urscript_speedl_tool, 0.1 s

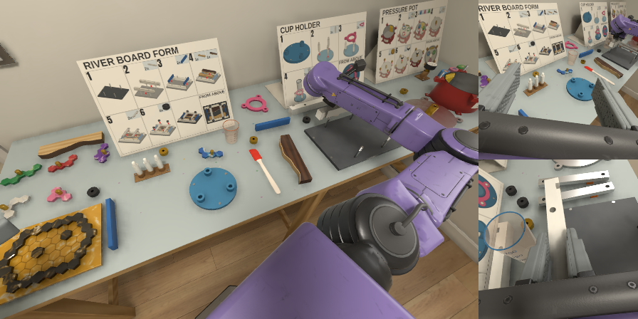R 386 430 601, 75 57 33, 40 0 -92, 23. L -341 251 110, 42 20 89, 90 2 -43, 94. Base. Head -40 52. Camera 546, 0 78 62, 100 0 0

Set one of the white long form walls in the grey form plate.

speedl(in_tool([-0.004, 0.000, -0.004, -0.05, 0.01, 0.03]), a=5) # right
rq_move(254) # right
speedl(in_tool([0.000, 0.000, 0.000, 0.00, 0.00, 0.00]), a=5) # left
rq_move(0) # left
set_base([0.000, 0.000, 0.00])
set_head([0.00, 0.00])
